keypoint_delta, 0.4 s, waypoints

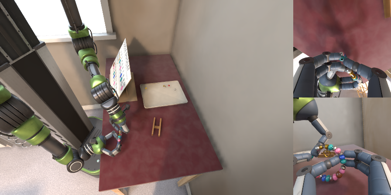R -110 668 258, 99 -15 4, 5 5 -100, 6, tips 0 -12 129, 12 12 130, -12 11 130. L -120 660 326, 1 100 -8, 76 -6 -64, 3, tips 0 11 129, 12 -11 132, -12 -8 130. Base. Camera 732, 2 77 64, 100 -2 0

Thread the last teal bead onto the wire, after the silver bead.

R500500500500500494500500505t500502499i500495498m500499499 L497509513497497481505499476t500498500i500505498m500500500 B500500500
